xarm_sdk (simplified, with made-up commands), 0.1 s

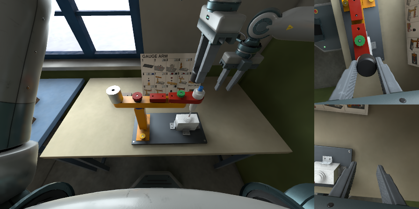R 531 -330 219, 0 0 -100, -3 -100 0, 46. L 438 -141 359, 0 1 -100, 100 1 0, 41. Base. Head 0 50. Camera 132 -3 566, 64 0 -77, 0 -100 0
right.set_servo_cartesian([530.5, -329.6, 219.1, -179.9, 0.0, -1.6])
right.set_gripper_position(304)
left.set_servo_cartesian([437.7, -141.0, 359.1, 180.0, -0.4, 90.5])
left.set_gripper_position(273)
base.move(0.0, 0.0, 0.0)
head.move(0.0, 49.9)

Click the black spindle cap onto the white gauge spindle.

right.set_servo_cartesian([530.6, -329.4, 218.9, -179.9, 0.0, -1.6])
left.set_servo_cartesian([425.6, -164.3, 353.5, 179.9, 0.0, 90.5])
left.set_gripper_position(206)
base.move(-0.1, 0.0, 0.0)
